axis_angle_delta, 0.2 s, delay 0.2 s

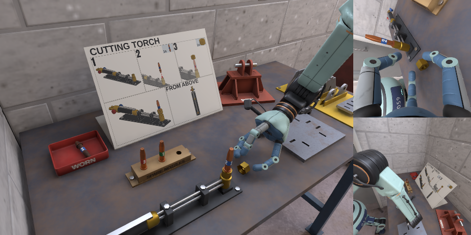R 357 91 53, -31 82 -48, 16 -45 -88, 52, tips 0 -34 147, 30 17 147, -30 17 147. Base. Camera -10 422 497, 77 -28 -58, -32 -95 2

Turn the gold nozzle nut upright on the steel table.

position: -0.2 0.1 -0.3; rotation: 0.94 -0.05 0.35 0.4; gripper: 5.2; index: 0.0 0.0 0.0; middle: 0.0 0.1 0.0
base: 0.0 0.0 0.0
